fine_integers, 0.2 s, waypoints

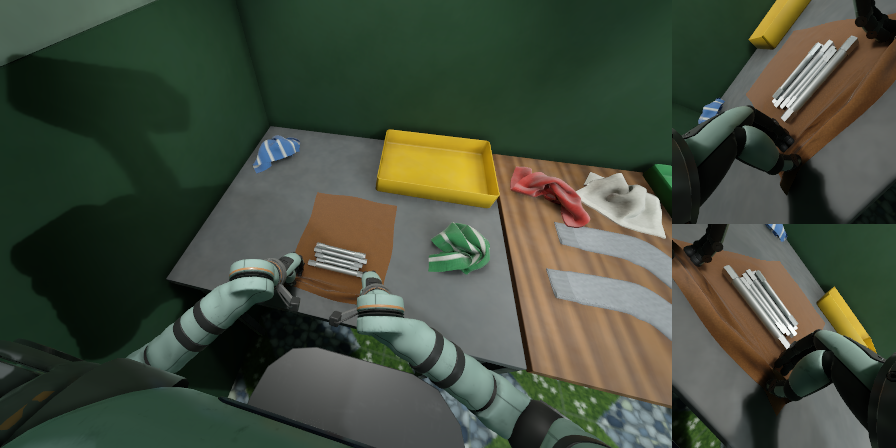R 336 12 792, 0 0 -100, 99 14 0, 17, tips 13 22 104, 18 53 105, 4 51 105. L 339 197 793, -1 0 -100, -100 9 1, 14, tips 13 -24 105, 18 -51 105, 4 -50 105. Base. Head 14 49. Camera 118 20 1382, 56 16 -81, 25 -97 -2
33578,1206,79231,20607,23659,-3,1697,1283,2217,10425,1787,5264,10502,363,5084,10515,33909,19718,79268,21174,-23150,-55,1404,1278,-2391,10478,1765,-5076,10541,371,-5034,10531,0,0,0,2497,8484

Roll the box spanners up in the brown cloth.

33772,1255,79031,20602,23643,-20,494,1283,2617,10425,1789,4628,10507,365,4297,10522,34103,19767,79068,21221,-23035,35,0,1285,-3313,10496,1772,-4268,10574,371,-4243,10542,2,27,2,2478,8480
